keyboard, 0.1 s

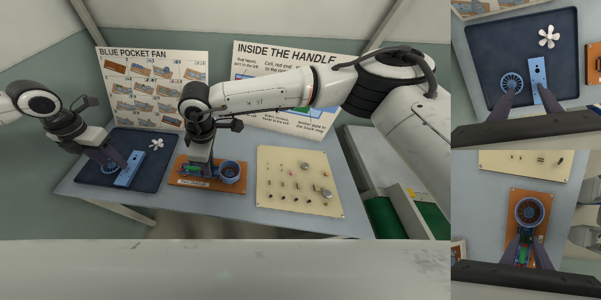R -56 445 243, 0 100 0, -14 0 -99, 34. L -383 448 258, 0 100 0, 99 0 -15, 62. Base. Head 0 55. Camera 493, 0 82 57, 100 0 0

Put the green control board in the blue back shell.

R> f4 x6
